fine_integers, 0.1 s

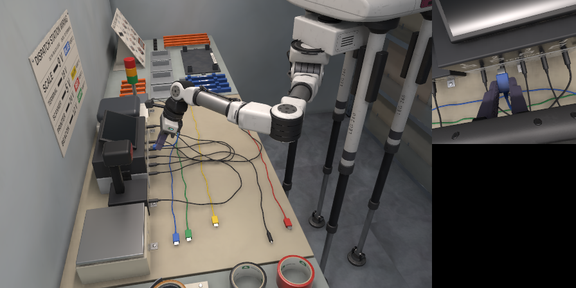R 776 -126 945, 42 -16 -89, -34 -94 0, 18. Base. Camera 1072 865 1649, -38 -72 -57, -88 48 -2
77645,-12590,94498,29316,-5172,6994,1763,0,0,0

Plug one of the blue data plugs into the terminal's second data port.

78889,-12702,94202,29325,-5177,7025,0,15,-5,1
